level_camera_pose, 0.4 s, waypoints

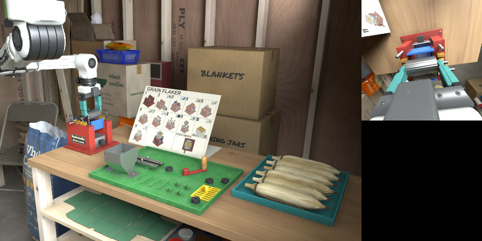R -406 370 1450, 3 100 5, -53 6 -85, 78. Base. Camera 544, 0 27 96, 100 -2 0
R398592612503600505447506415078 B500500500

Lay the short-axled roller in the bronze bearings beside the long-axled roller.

R398595612503600505448506415068
